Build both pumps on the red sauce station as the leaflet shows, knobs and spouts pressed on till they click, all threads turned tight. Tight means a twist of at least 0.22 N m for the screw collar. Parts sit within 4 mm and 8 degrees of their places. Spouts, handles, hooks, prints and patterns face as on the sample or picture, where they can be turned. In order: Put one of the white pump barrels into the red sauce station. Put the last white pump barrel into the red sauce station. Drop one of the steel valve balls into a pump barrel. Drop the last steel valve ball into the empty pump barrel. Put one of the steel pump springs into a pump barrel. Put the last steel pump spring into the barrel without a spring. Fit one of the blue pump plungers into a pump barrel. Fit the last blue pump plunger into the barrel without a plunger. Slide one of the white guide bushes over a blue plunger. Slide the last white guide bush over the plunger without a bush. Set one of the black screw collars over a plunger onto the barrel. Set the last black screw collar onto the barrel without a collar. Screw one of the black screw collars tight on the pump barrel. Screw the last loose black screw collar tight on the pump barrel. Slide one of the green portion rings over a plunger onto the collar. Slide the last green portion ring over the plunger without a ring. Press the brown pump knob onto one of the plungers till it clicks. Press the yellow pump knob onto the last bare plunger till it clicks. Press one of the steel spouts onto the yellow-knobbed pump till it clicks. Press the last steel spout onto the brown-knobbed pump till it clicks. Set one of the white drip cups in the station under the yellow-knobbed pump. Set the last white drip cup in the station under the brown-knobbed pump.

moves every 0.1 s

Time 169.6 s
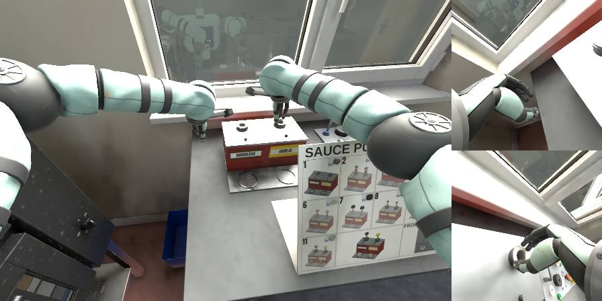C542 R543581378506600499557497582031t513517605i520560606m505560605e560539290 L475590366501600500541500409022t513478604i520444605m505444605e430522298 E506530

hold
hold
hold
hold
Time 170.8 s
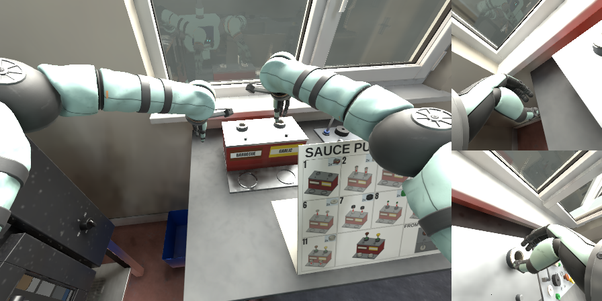C542 R543577378506600499557497582031t513517605i520560606m505560605e560537290 L475590366501600500541500409022t513478604i520444605m505444605e429522297 E506530

R502460497
R503453496t500504500i500496500m500497500
R504455494500499500500t500505499i500497499m500498499
R505461493500498501500t500509498i499495499m500496499
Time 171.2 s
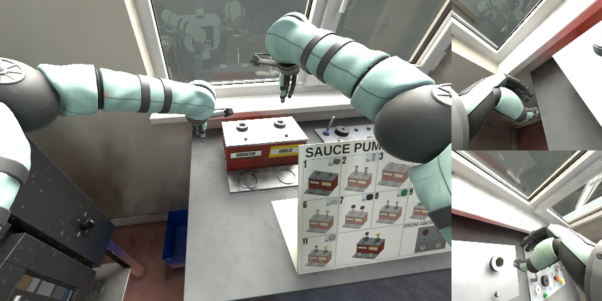C542 R544558377505600499556498583025t513521605i520557605m505558605e557529289 L475590366501600500541500409022t513478604i520444605m505444605e430522298 E506530

R507466494500493501500t500502500i500499500m500499500
R509469493500488502500t500505499i500497500m500498500
R511470492500485503500t500498501i500500501m500500501
R512472491500485504500
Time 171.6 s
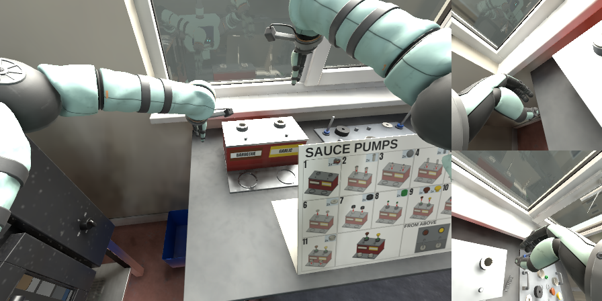C542 R548545375502600500540500592020t513524604i520556605m505557605e563523286 L475590366501600500541500409022t513478604i520444605m505444605e429522298 E506530

R510478492500487503500i500501500
R508484493501490502500
R504491495
hold
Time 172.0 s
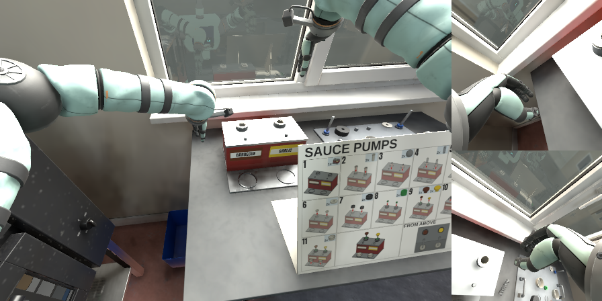C542 R551540374499600501529500596022t513522605i520556605m505557606e570520285 L475590366501600500541500409022t513478604i520444605m505444605e429522298 E506530

hold
R500499498500500500500
hold
hold
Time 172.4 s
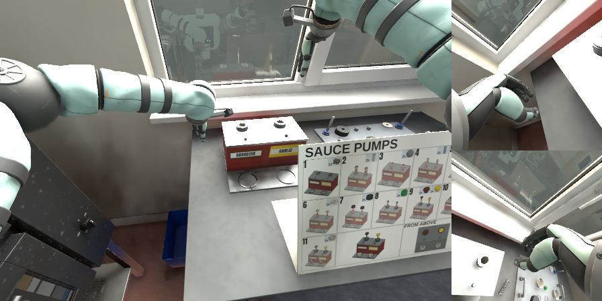C542 R551540374499600500529500596022t513522605i520556605m505557606e570520285 L475590366501600500541500409022t513478604i520444605m505444605e429522298 E506530

hold
hold
hold
hold
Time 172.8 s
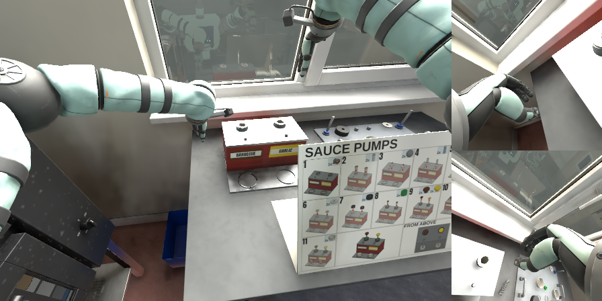C542 R551540374499600500529500596022t513522605i520556605m505557606e570520285 L475590366501600500541500409022t513478604i520444605m505444605e429522298 E506530

R501499497
hold
hold
hold
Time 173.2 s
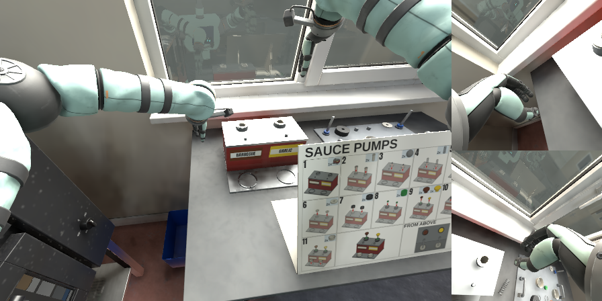C542 R551540374499600500529500596022t513522605i520556605m505557606e570520285 L475590366501600500541500409022t513478604i520444605m505444605e429522298 E506530

R499499498 B498500500
B491499499
B481498498
B471497498
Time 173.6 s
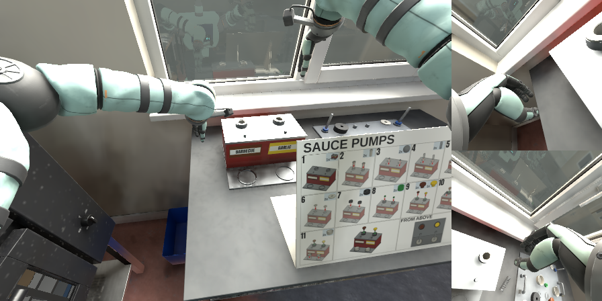C542 R551541373499600500529500596022t513522605i520556605m505557606e570520282 L475591365501600499541499409022t513478604i520444605m505444605e429521295 E506530

B461496498
B453496497
B447495496
R500500497 B442494495
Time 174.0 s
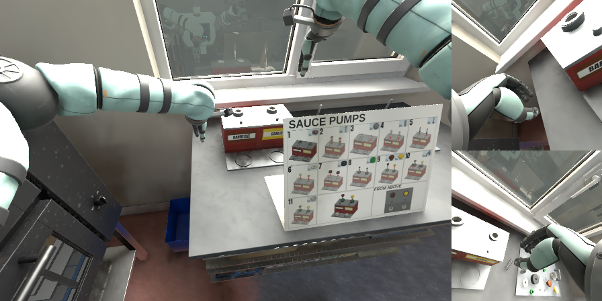C542 R551540373499600501529500596022t513522605i520556605m505557606e570520288 L475590366501600500541500409022t513478604i520444605m505444605e429521300 E506530

B437494495
B434494495
B434494495
B434494495
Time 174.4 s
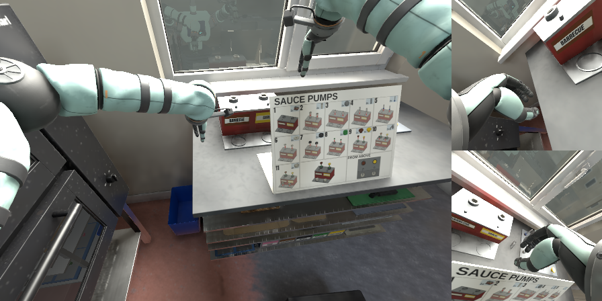C542 R551540374499600501529500596022t513522605i520556605m505557606e570520289 L475590366501600500541500409022t513478604i520444605m505444605e429521301 E506530

B436494495
B439494496
B445495496
B451495496
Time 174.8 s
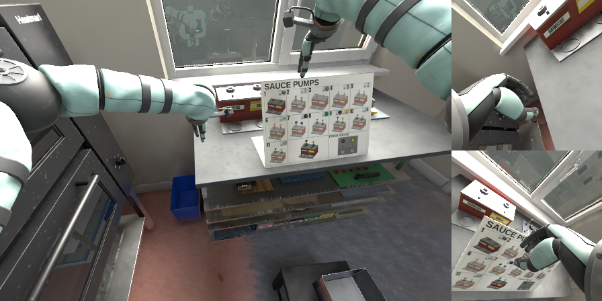C542 R551540374499600501529500596022t513522605i520556605m505557606e570521286 L475590367501600500541500409022t513478604i520444605m505444605e430522299 E506530

B459496497
B468497498
B477498498
B486498499
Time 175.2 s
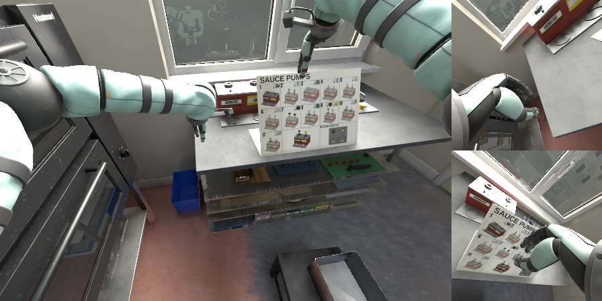C542 R551540374499600501529500596022t513522605i520556605m505557606e570521287 L475590367501600500541500409022t513478604i520444605m505444605e430522300 E506530

B496498498
B500492492
B500481481
B499469469
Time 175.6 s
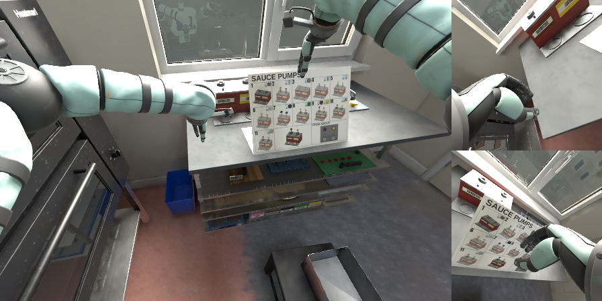C542 R551540374500600500529500596022t513522605i520556605m505557606e573520284 L476591366502600500541499409022t513478604i520444605m505444605e433522297 E506530

B498460459
B497451451
B497444444
B496439438
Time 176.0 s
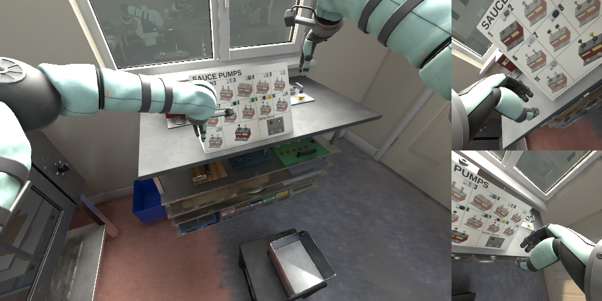C542 R551540374499600500529500596022t513522605i520556605m505557606e566520286 L475590366501600500541500409022t513478604i520444605m505444605e424521296 E506530

B495437435
B495436434
B495436435
B495439438
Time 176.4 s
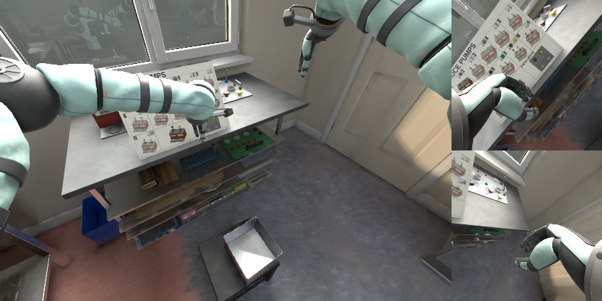C542 R551540373499600500529500596022t513522605i520556605m505557606e565520286 L475590366501600500541500409022t513478604i520444605m505444605e423521296 E506530

B496444443
B497452451
B498460459
B499470469
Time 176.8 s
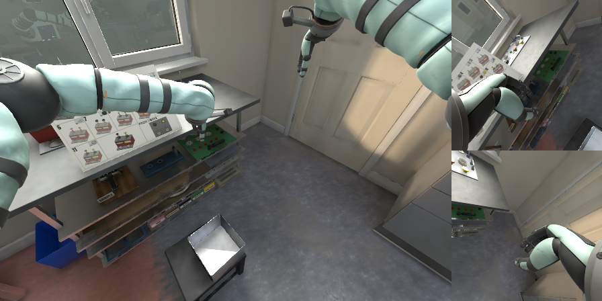C542 R550540374499600500529500596022t513522605i520556605m505557606e568520285 L474590366500600500541500409022t513478604i520444605m505444605e427521298 E506530

B499481480
B499492492
hold
hold
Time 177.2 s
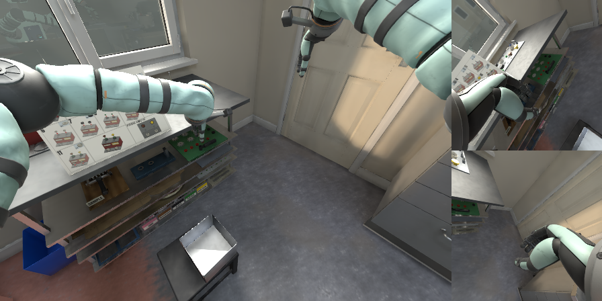C542 R550540374499600501529500596022t513522605i520556605m505557606e570520285 L474590367501600500541500409022t513478604i520444605m505444605e429522298 E506530

hold
hold
hold
hold
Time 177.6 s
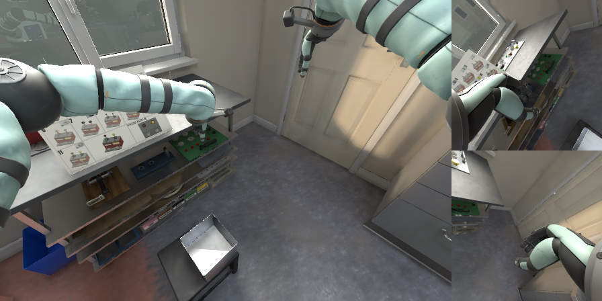C542 R551540374499600500529500596022t513522605i520556605m505557606e570520285 L475590366501600500541500409022t513478604i520444605m505444605e429522298 E506530

hold
hold
B501499501
B504495503
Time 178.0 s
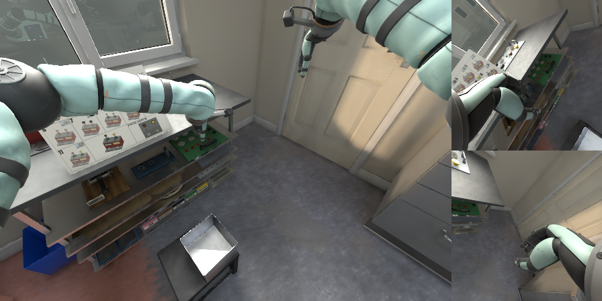C542 R551540374499600500529500596022t513522605i520556605m505557606e571520285 L475590366501600500541500409022t513478604i520444605m505444605e430522298 E506530

B508488507
B513482511
B518476514
B522470518
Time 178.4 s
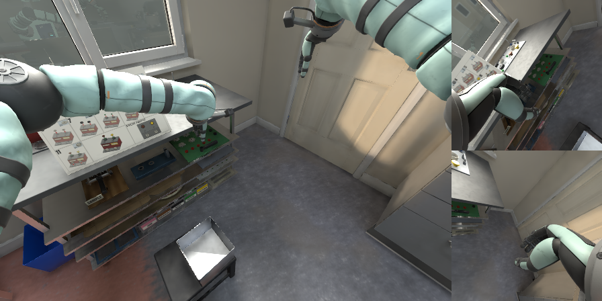C542 R551540374499600501529500596022t513522605i520556605m505557606e569521284 L475590367501600500541500409022t513478604i520444605m505444605e429522298 E506530

B525465522
B529460524
B533456526
B536452529
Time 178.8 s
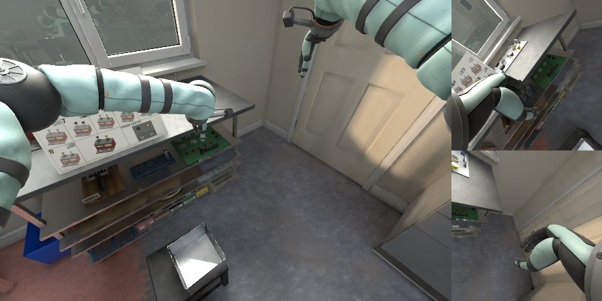C542 R551540374499600501529500596022t513522605i520556605m505557606e569521283 L475590367501600500541500409022t513478604i520444605m505444605e428522298 E506530

B538449532
B540447533
B541446533
B542445534
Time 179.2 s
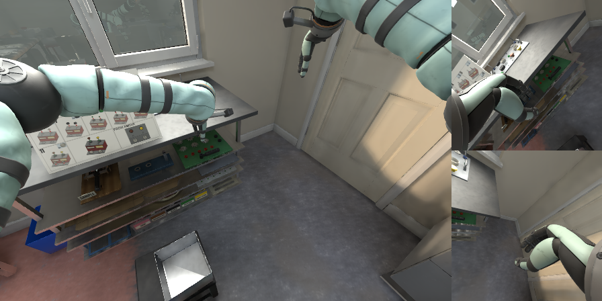C542 R551540374499600500529500596022t513522605i520556605m505557606e570521285 L475590367501600500541500409022t513478604i520444605m505444605e429522298 E506530

B542445534
B541445534
B541446534
B539448532
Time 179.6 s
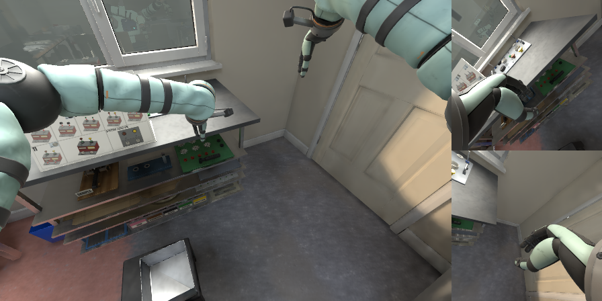C542 R551540374499600500529500596022t513522605i520556605m505557606e568520282 L475590367501600500541500409022t513478604i520444605m505444605e427522297 E506530

B537450530
B535453528
B532458526
B528463523
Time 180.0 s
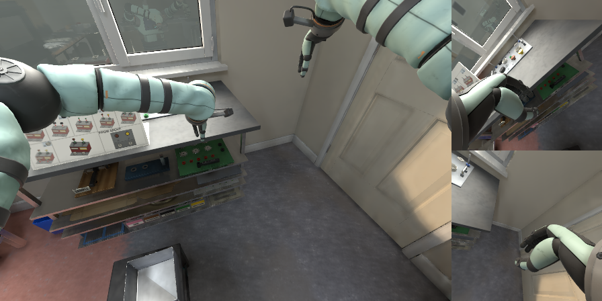C542 R551540374499600500529500596022t513522605i520556605m505557606e569520284 L474590366500600500541500409022t513478604i520444605m505444605e428521297 E506530

B524467521
B520472517
B516478513
B512484510
